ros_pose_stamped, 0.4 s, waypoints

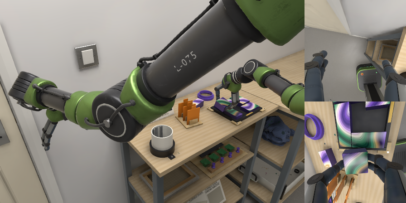R 407 -411 87, 25 -6 -97, -95 21 -25, 47, tips 0 -31 144, 12 33 146, -12 33 146. L 702 227 150, 16 -4 -99, -19 -98 1, 126, tips 0 75 145, 12 -74 147, -12 -74 147. Base. Camera 61 506 633, 57 -66 -50, -77 -64 -3
right_pose: {position: {x: 0.4066, y: -0.4107, z: 0.0868}, orientation: {x: -0.622, y: 0.773, z: -0.103, w: 0.076}}
right_gripper: {position: 0.0472}
right_thumb: {thumb_x: 0.0000, thumb_y: -0.0308, thumb_z: 0.1442}
right_index: {index_x: 0.0115, index_y: 0.0334, index_z: 0.1464}
right_middle: {middle_x: -0.0115, middle_y: 0.0334, middle_z: 0.1464}
left_pose: {position: {x: 0.7020, y: 0.2265, z: 0.1498}, orientation: {x: 0.992, y: -0.094, z: 0.081, w: 0.013}}
left_gripper: {position: 0.1261}
left_thumb: {thumb_x: 0.0000, thumb_y: 0.0752, thumb_z: 0.1454}
left_index: {index_x: 0.0115, index_y: -0.0741, index_z: 0.1465}
left_middle: {middle_x: -0.0115, middle_y: -0.0741, middle_z: 0.1465}
base: {forward: 0.0000, left: 0.0000, turn_left: 0.000}

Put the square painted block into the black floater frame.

right_pose: {position: {x: 0.3514, y: -0.4830, z: 0.0897}, orientation: {x: -0.607, y: 0.788, z: -0.089, w: 0.041}}
right_gripper: {position: 0.0323}
right_thumb: {thumb_x: 0.0000, thumb_y: 0.0002, thumb_z: 0.1322}
right_index: {index_x: 0.0115, index_y: 0.0044, index_z: 0.1375}
right_middle: {middle_x: -0.0115, middle_y: 0.0044, middle_z: 0.1375}
left_pose: {position: {x: 0.7025, y: 0.2262, z: 0.1495}, orientation: {x: 0.992, y: -0.094, z: 0.081, w: 0.013}}
base: {forward: 0.0001, left: -0.0002, turn_left: -0.001}
